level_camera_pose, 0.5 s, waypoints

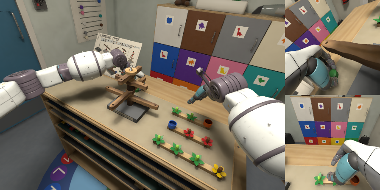R 278 420 555, -36 87 34, 71 1 71, 13, tips 21 35 153, 23 81 155, 9 55 93. L -5 539 801, 0 100 0, -87 0 -50, 24, tips 22 -35 153, 34 -79 154, 9 -79 154. Base. Camera 572, 4 59 80, 100 -7 0
R570605389464587534571501571013t500500500i500500500m500500500 L499635450500600500413500450024t500500500i500500500m500500500 B500500500

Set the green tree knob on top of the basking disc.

L498624450500600500415500448009t501489498i499504499m500506498
